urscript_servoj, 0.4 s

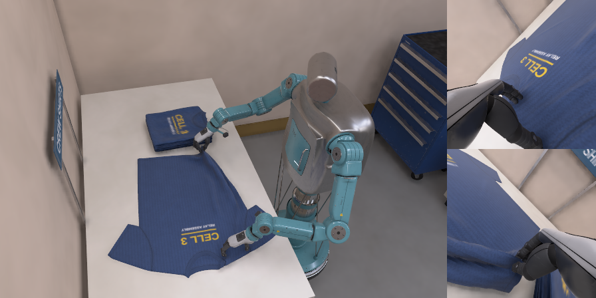R joints 22 35 -20 104 24 -71 24, 512 -287 871, 0 0 -100, 100 2 0, 0, tips 16 38 124, 21 53 126, 3 52 124. L joints 17 38 -23 98 26 -60 23, 496 300 817, -1 0 -100, -100 7 1, 83, tips 15 3 125, 21 -96 126, 4 -96 125. Torso joints 351. Base. Camera 825 1092 2258, -21 -68 -70, -96 26 4
servoj([0.3810, 0.6023, -0.3525, 1.8072, 0.4164, -1.2436, 0.4276]) # right
rq_move(255) # right
set_thumb([0.016, 0.038, 0.124]) # right
set_index([0.021, 0.053, 0.126]) # right
set_middle([0.003, 0.052, 0.124]) # right
servoj([0.3024, 0.6562, -0.4008, 1.7154, 0.4513, -1.0404, 0.3951]) # left
rq_move(33) # left
set_thumb([0.015, 0.003, 0.125]) # left
set_index([0.021, -0.096, 0.126]) # left
set_middle([0.004, -0.096, 0.125]) # left
set_torso([0.351])
set_base([0.000, 0.000, 0.0000])

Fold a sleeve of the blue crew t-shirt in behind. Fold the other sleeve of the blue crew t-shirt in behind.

servoj([0.3828, 0.6013, -0.3535, 1.8051, 0.4161, -1.2440, 0.4270]) # right
set_thumb([0.019, 0.068, 0.110]) # right
set_index([0.019, 0.032, 0.116]) # right
set_middle([0.005, 0.045, 0.120]) # right
servoj([0.2982, 0.6511, -0.4035, 1.7018, 0.4461, -1.0254, 0.3926]) # left
set_thumb([0.015, 0.002, 0.125]) # left
set_index([0.021, -0.096, 0.125]) # left
